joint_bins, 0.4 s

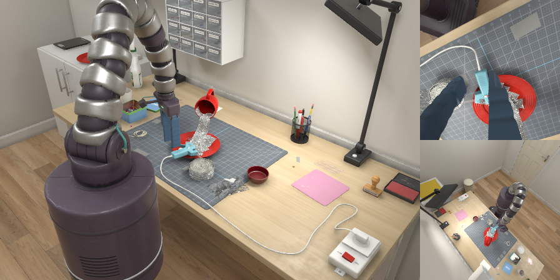R joints 21 14 -7 27 21 10 30, 483 -133 858, 0 0 -100, 87 50 0, 52. Torso joints 224. Camera -802 -296 1665, 84 0 -54, -1 -100 -1

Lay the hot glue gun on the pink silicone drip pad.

128 128 128 128 128 128 128 113 120
